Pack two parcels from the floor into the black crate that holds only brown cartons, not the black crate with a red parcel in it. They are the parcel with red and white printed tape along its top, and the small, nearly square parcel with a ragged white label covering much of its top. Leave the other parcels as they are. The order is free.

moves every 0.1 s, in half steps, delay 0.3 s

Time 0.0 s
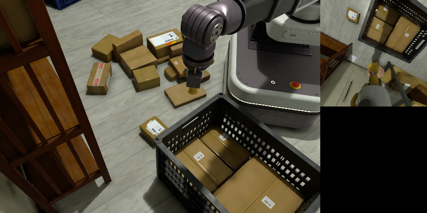C552 R519626357500600500598500480040e536584374

hold
R496516509
R490542525
R483572542
R479592554
R474602560
R476606561
R475606563
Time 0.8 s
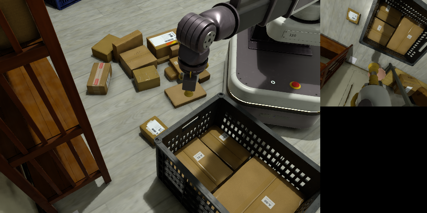C552 R517638364500600500598500480040e534594380

R476604561
R473604562
R474604560
R475606563
R475606563
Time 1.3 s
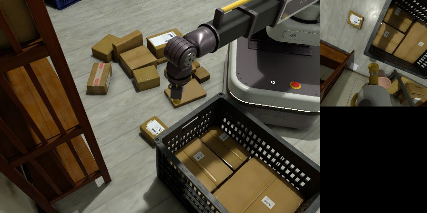C552 R511664378500600500598500480040e530616394

R473606562
R474604560
R474604560
R476604561
R475604563
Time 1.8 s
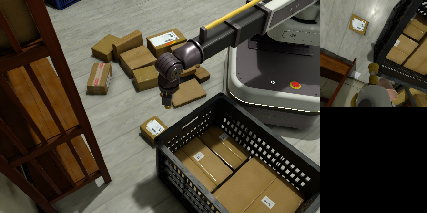C552 R505687392500600500598500480040e526634405

R475604563
R473604562
R474606560
R474606560
R477606557
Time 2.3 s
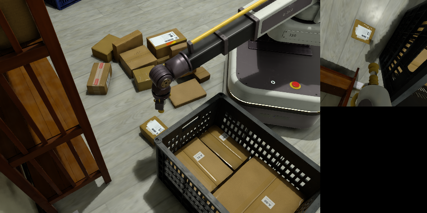C552 R498715409500600500598500480040e520661420

R479608551
R483608544
R488598531
R493580517
R497552508
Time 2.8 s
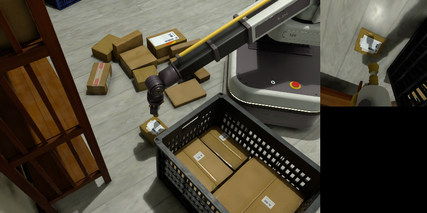C552 R493742422500600500598500480040e514684431

hold
R500504500
hold
hold
R497528500500500500460
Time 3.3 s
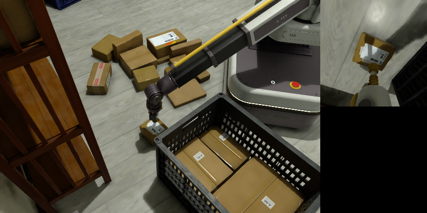C552 R492753424500600500598500480040e513694433

R497556500
R497568500
R500554500
R500538500
R500524500
R498510499
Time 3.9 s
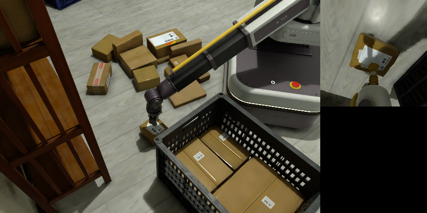C552 R492763424500600500598500480000e512703433

hold
R500502500
hold
hold
R500484500
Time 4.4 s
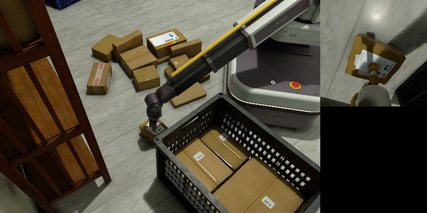C552 R492767424500600500598500480000e512706432

R500462500
R500432500
R501412498
R502400497
R505398493
R507408493
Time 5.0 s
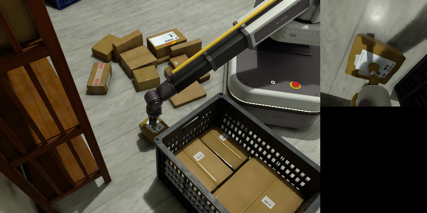C552 R492758424500600500598500480000e512696433

R507422493
R505452496
hold
R500498500
hold
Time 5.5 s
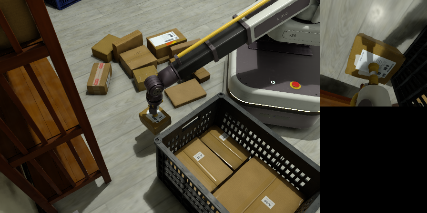C552 R493737423500600500598500480000e514678432

hold
R505468493
R510432485
R518400478500502500500
R519390477
R520384475
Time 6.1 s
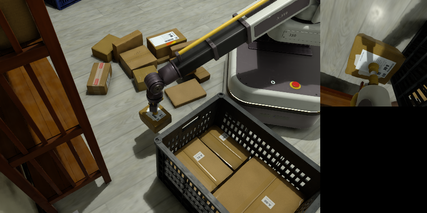C552 R493732422500600500598500480000e515673431

R520382475
R522384476
R522386472500502500500
R528390464
R537400455
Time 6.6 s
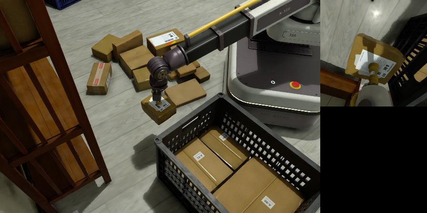C552 R498705416500600500598500479000e521649426

R550418440
R562436426
R571462413500502500500
R575480411
R575494408
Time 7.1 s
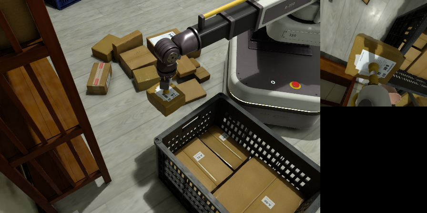C552 R507681405500600500598500478000e530630416

R575500408
R575514408498502499500
R571530413
R564554423
R556574432
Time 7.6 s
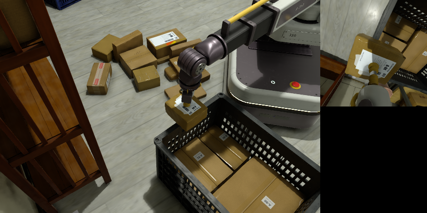C552 R525678383500600501597500477000e546629397

R544594448
R532604461500502500500
R524612473
R519614477
R514614483
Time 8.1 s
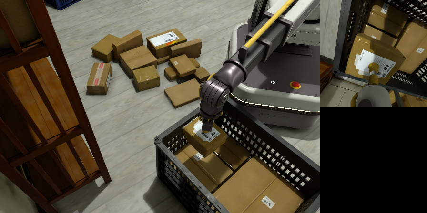C552 R539695367500600500597500476000e556645384

R511606488
R506586492
R503564495
R501540498
R500524500
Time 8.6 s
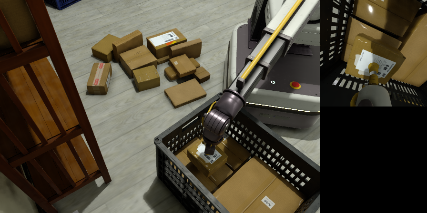C552 R543722362500600500597500475000e558668380

R500512500
hold
hold
hold
R500502500500500500530
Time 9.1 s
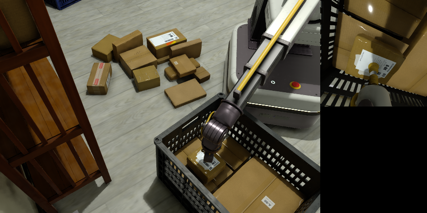C552 R543730361500600500597500475000e558673379

hold
hold
hold
hold
hold
R500496500
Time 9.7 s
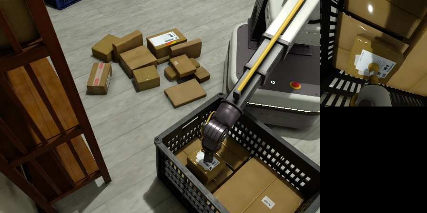C552 R543730361500600500597500475040e558673379

R499476502
R498452503
R492424511
R482408522
R468402539
R457412550
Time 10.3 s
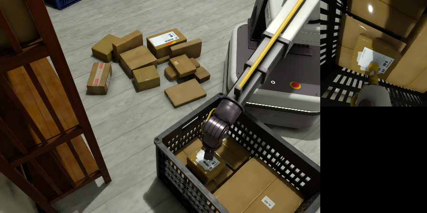C552 R543722362500600500597500475040e558666380

R450428557
R451446556
R466468537
hold
R499498502
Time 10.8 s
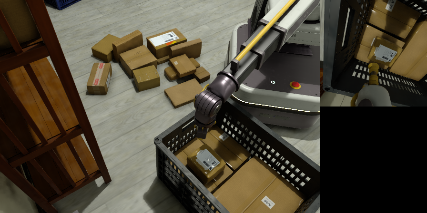C552 R533703374500600500597500475040e550649391

hold
hold
R483488520
R464476541
R443472567
R432480579
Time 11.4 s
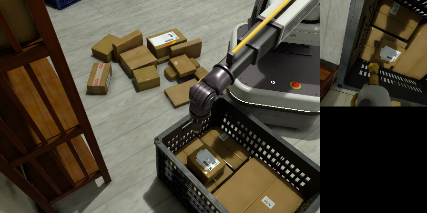C552 R531701376500600500597500475040e548647393

R423494588
R422506589
R422516589
R424522591
R423526588
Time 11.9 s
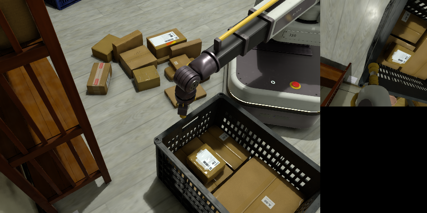C552 R518696391500600500597500475040e537644406

R423528588
R423530588
R426532587
R426532587
R426532587
